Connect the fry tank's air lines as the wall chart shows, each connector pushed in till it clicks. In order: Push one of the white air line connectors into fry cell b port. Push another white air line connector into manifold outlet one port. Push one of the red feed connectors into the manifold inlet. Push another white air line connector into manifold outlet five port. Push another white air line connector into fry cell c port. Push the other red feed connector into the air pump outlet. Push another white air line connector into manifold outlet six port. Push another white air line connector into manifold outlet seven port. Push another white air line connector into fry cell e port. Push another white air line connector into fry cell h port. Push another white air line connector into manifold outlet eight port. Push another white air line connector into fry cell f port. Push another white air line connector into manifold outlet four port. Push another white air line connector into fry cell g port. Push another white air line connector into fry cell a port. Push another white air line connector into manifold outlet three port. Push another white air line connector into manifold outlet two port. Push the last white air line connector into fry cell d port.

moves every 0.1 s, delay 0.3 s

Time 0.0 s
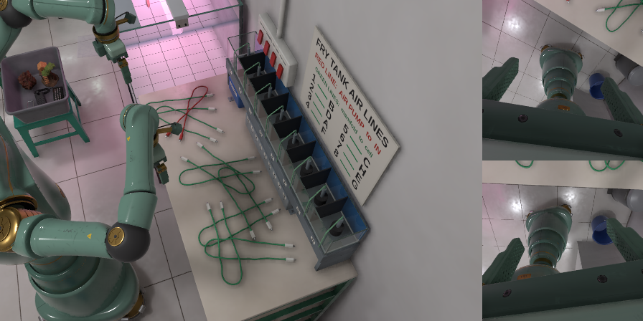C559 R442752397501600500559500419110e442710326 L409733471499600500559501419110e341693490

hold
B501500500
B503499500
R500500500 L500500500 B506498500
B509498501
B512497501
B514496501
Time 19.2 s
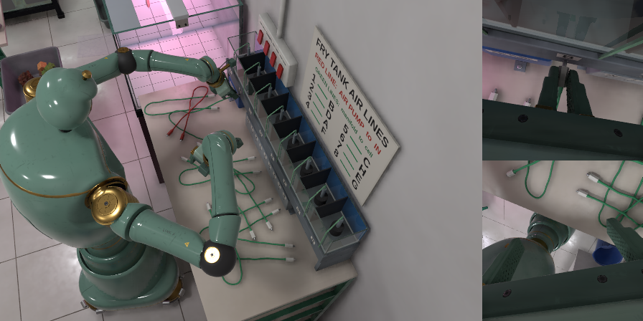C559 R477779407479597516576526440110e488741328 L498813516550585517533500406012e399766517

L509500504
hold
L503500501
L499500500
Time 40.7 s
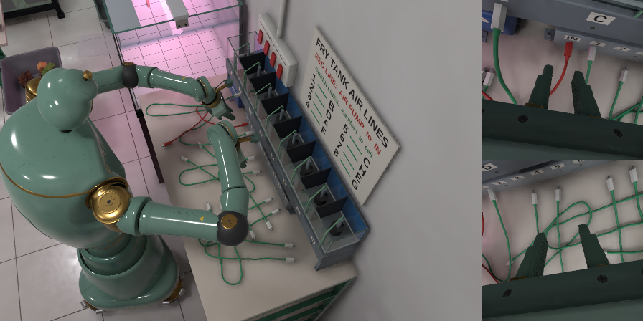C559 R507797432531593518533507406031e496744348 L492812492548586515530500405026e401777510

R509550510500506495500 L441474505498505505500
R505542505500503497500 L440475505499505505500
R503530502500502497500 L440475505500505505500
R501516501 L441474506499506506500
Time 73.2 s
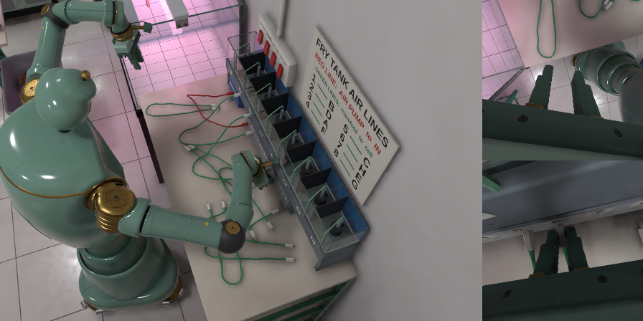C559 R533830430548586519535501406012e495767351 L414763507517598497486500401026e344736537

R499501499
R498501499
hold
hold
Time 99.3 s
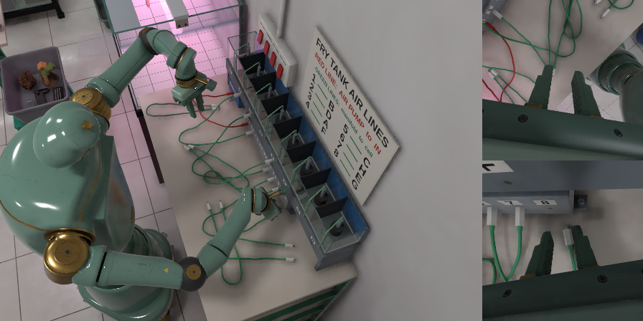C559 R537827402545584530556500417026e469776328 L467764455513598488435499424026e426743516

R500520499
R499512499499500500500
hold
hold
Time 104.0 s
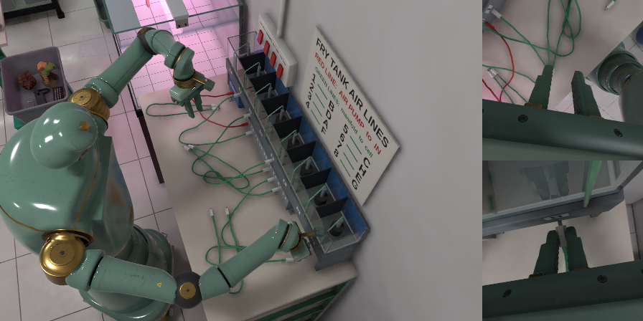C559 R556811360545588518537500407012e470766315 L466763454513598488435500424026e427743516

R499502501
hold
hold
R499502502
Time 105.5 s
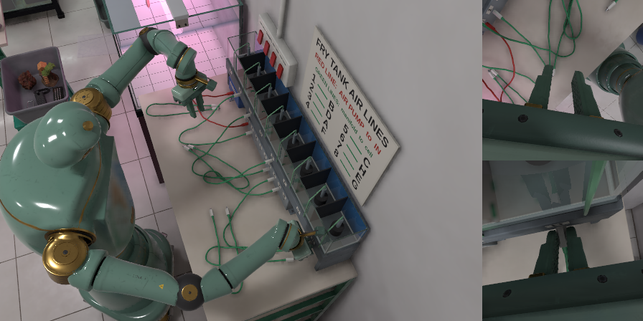C559 R558811361548586519536500407012e470767314 L467764455513599488435499424026e426743516

R499499500500500500514
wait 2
R496495498
R491487496500499501500
R485482500496502500500
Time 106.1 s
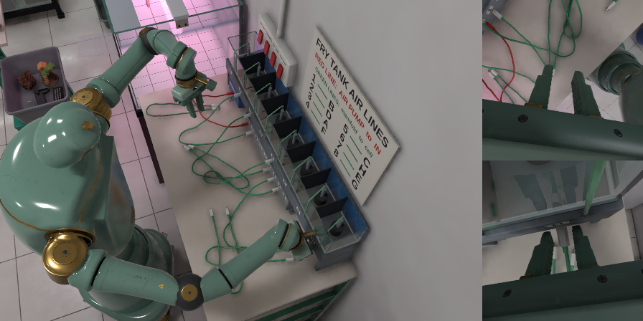C559 R558811361548586519536500407026e470767314 L467764455513599488435499424026e427743516

R479483507491508497500
R476491516486514496500
R476500523482518495500
R479513524480518496500
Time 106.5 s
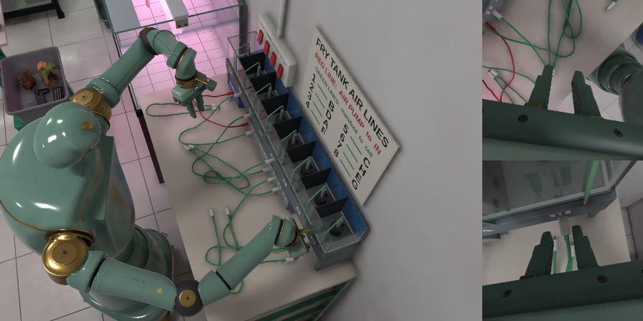C559 R555806360548586516535498406026e469765310 L467764454513599488435499424026e427743516

R482527521481517497500
R487538514486513498500
R494544505492507499500
R499540499
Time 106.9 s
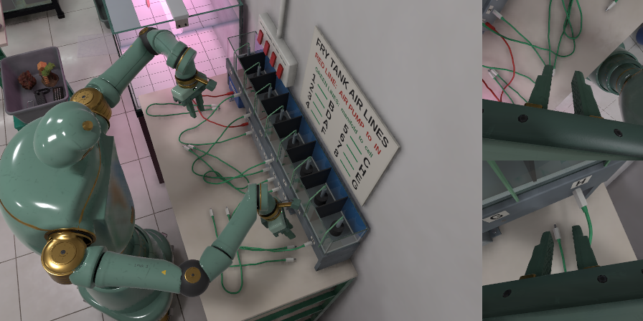C559 R544808370554582478508469405026e472762321 L467764455513599488435499424026e427743516

R501530498
R500518499
hold
hold
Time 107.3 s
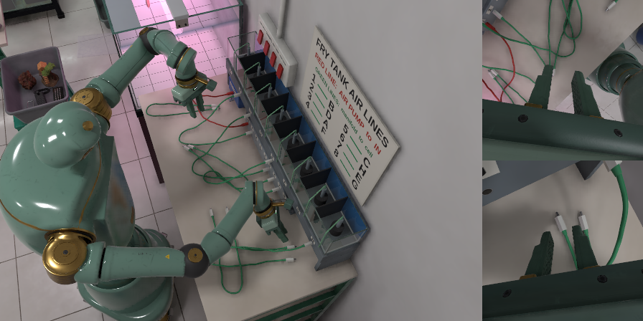C559 R543825372552578464498459409026e470770335 L467764454513599488435499424026e427743516

hold
R502501498
R510505492500502500500
R516511487500503500500
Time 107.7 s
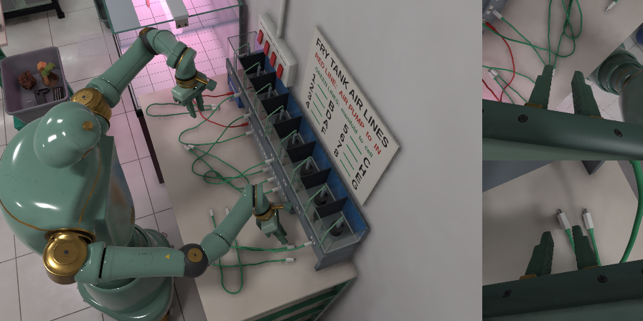C559 R543828372552578465499459409026e470773336 L467764455513599488435499424026e427743516

R514516489500502500500
R507519494500501500500
R502512498
hold
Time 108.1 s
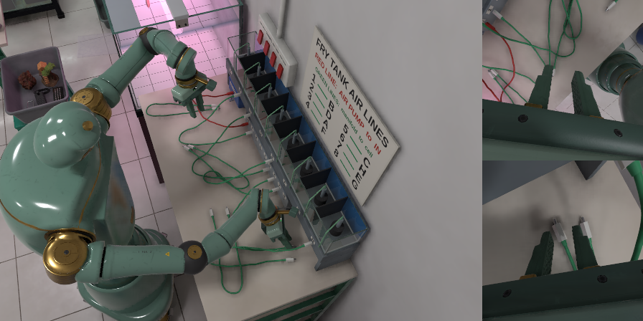C559 R548832367551578463496459409026e469773338 L467764455513599488435499424026e427743516

R500504499500500500474
hold
hold
hold
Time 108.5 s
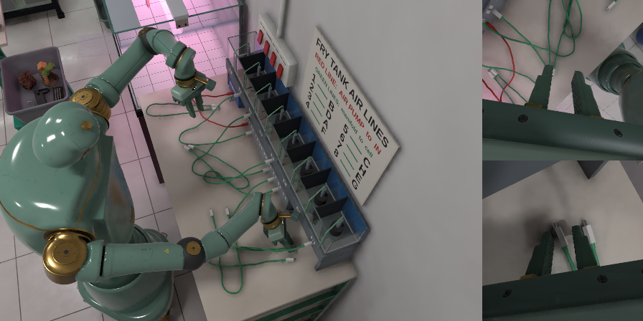C559 R549835367551578463495459409026e468775341 L467763455513598488435499424026e426743516

hold
hold
R495490506
R490478514e504488496
R485470521501499500500
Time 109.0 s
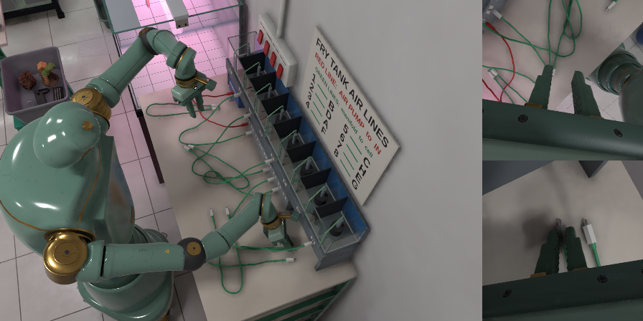C559 R549836367551578463495459409011e468775341 L467764455513598488435499424026e427743516

R479470527504496500500
R472478538511490501500
R467488548518483502500
R464494554522479503500e500504477
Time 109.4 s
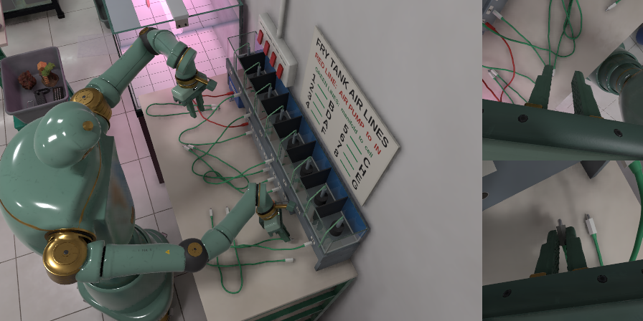C559 R545828372551578464496460408011e469772339 L467764455513599488435499424026e427743516

R466497555523479504500e499507484
R484505545517484504500
R504512532510491503500
R515514520505496501500
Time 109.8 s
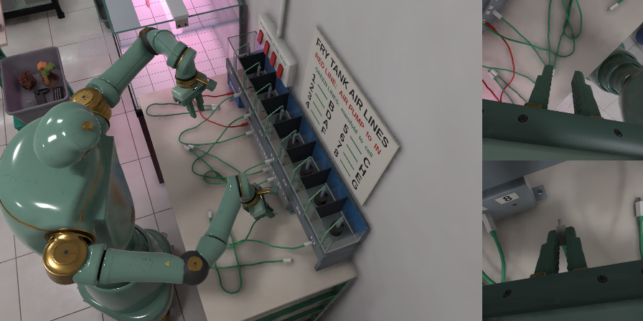C559 R530822395554584501522486404011e470771330 L467763454513598488435499424026e427743516

R516511511
R510506505
hold
hold
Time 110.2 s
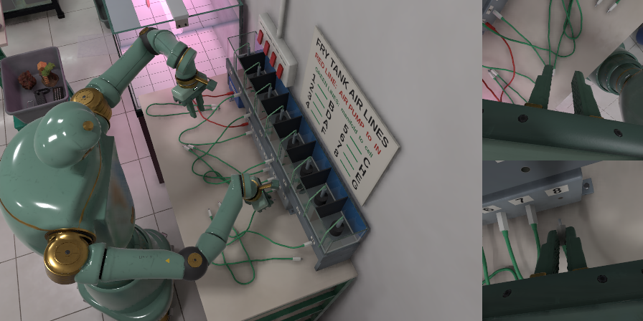C559 R531827407550585517534499406011e469775334 L467764455513599488435499424026e427743516

hold
hold
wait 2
R500499501
hold
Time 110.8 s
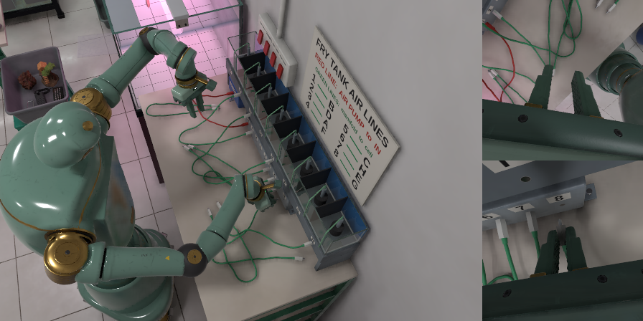C559 R534829408550585518534500406011e468776337 L467764455513599488435499424026e427743516

hold
hold
hold
hold
R503499498
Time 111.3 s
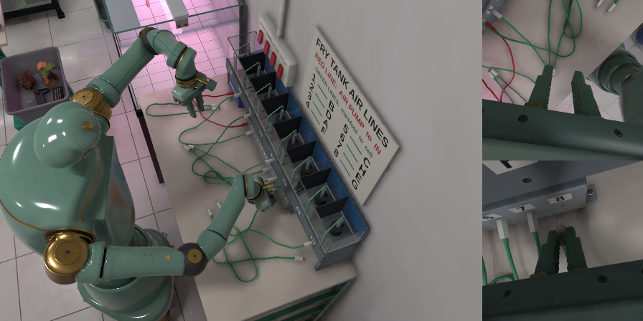C559 R534829408550585518534500406011e468776338 L467764455513599488435499424026e427743516

R507499497
R508499499
R507500500
R507500501500500500500
R506499502
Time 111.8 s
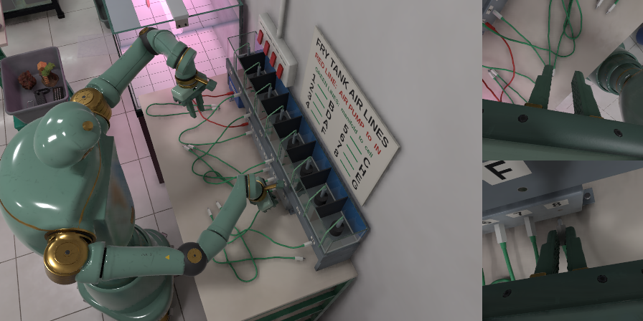C559 R536828408550585518534500406011e468775338 L467764455513599488435499424026e427743516

R506499503
R507500503
R508500504
R509501504
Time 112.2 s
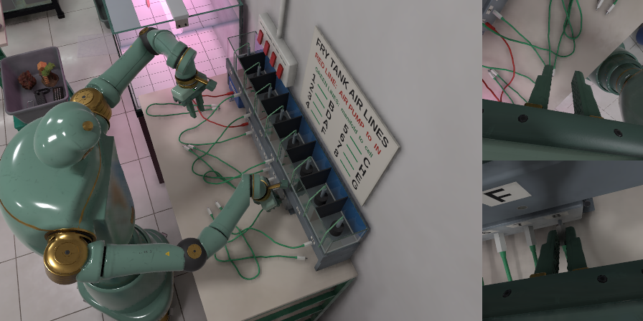C559 R539828408550585518535500406011e468775341 L467764455513599488435499424026e427743516

R509501504
hold
R504500502
R500500501
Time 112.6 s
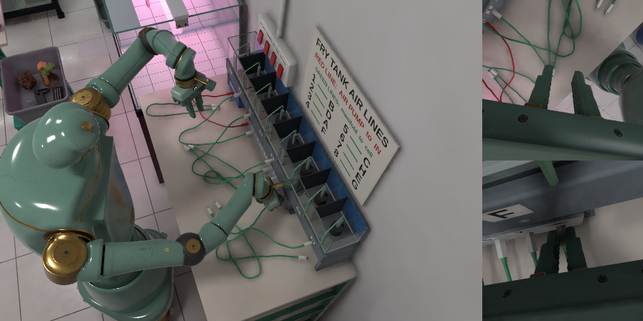C559 R541828409549586518534500406011e468774344 L467763454513598488435500424026e427743516

R499500500
hold
R500500501
hold
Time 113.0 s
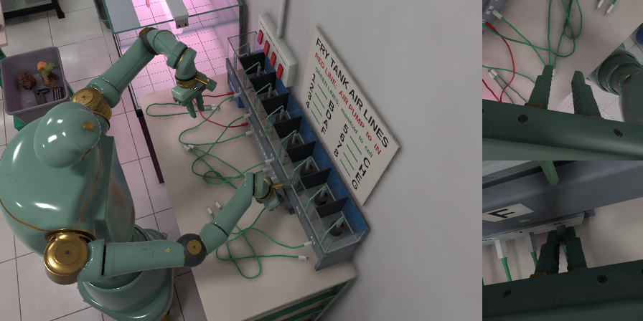C559 R541828409550585518534499406011e468774344 L467764455513599488435499424026e427743516

hold
R499500501
R498500500
hold
hold
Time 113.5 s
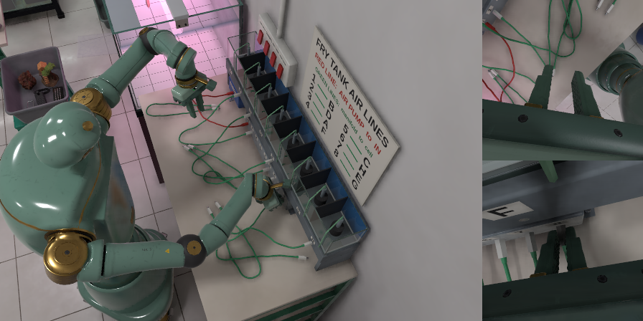C559 R541828409550585518534500406011e468774343 L467764455513599488435499424026e427743516

R498500500500499501515
hold
hold
hold
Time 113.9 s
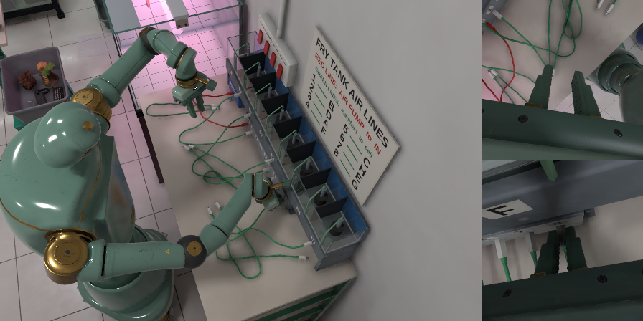C559 R541828409550584518535500406011e468775343 L467764455513599488435499424026e427743516

R498498499
R494490497
R489480495
R483471495500496500500e506488477
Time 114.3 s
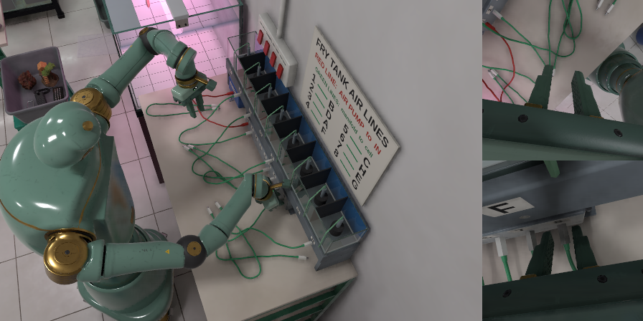C559 R540828409549585519535500406026e468775343 L467764455513599488435499424026e427743516

R478466495500492500500e506486472
R472463495500485500500e506485470
R468462497500478500500
R467469498500473500500
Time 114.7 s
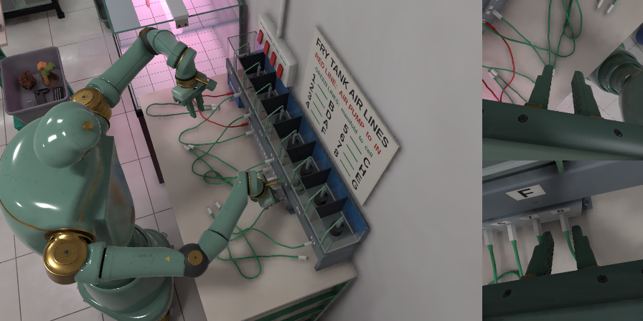C559 R534819407549585521539500408026e470772336 L467763455513598488435499424026e427743516

R467480500500470500500
R468490502501468500500
R470495502501468501500
R471498502500468501500
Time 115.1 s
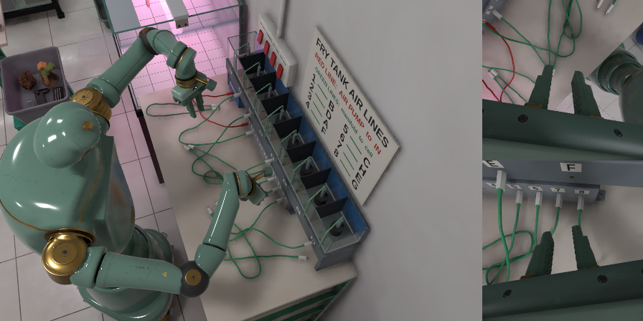C559 R520805406540585536568499427026e471766322 L467764455513598488435499424026e427743516

R471499502500468500500
R470499502501468500500
R470499501501468500500
R471500501501468500500
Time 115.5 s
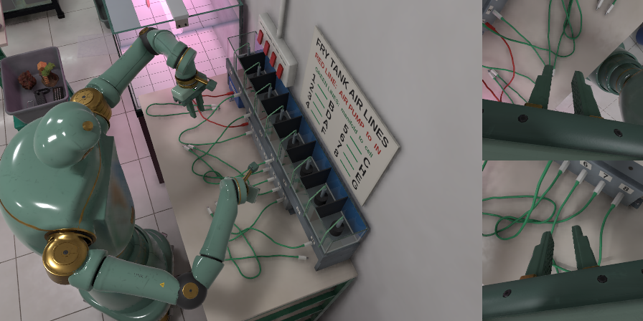C559 R507803407518585550594500467026e470768315 L467764455513598488435499424026e427743516

R470504502500468500500
R470513502500468500500
R472522501500470500500
R479534500500477501500
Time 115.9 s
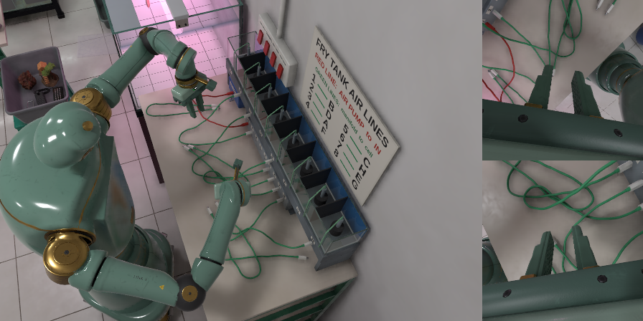C559 R494804408492585553599500515026e469771314 L467764455513599488435499424026e427743516

R486542500500485500500
R491538500500491500500
R494528500500496500500
R497514500500498500500
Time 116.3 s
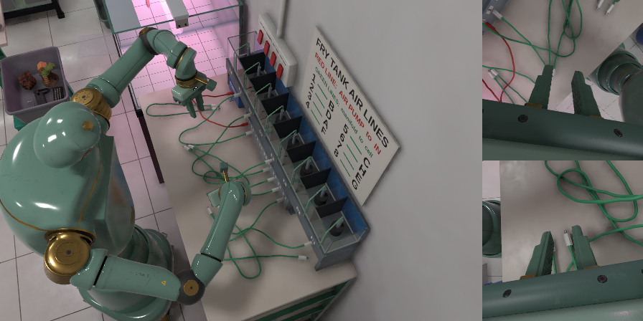C559 R485814408473585546587500550026e468777319 L467764455513599488435499424026e427743516

hold
hold
hold
R504513498494500494500
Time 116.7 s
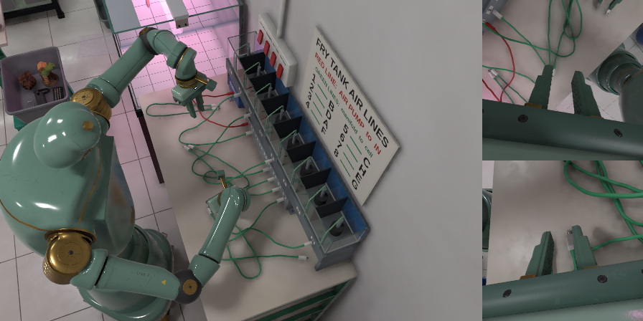C559 R482826408468585543581501558026e465784321 L467764455513599488435499424026e427743516

R507525497488500490500
R505527498490500492500
R503523499495500496500
R500513499
R500504499500500499474
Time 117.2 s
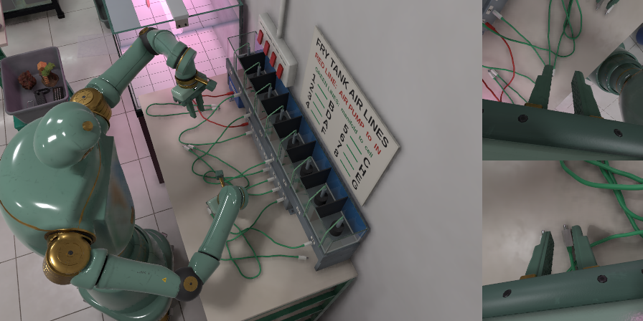C559 R484832408475590535581500559026e465784324 L467764454513599488435499424026e427743516

hold
R499499500
hold
hold
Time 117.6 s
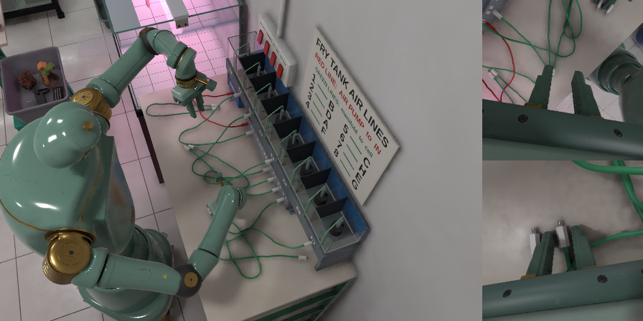C559 R485838407478593531581500559013e465786326 L467764455513599488435499424026e427743516

hold
R500487500
R500474500
R500467499
R500463499500501501500
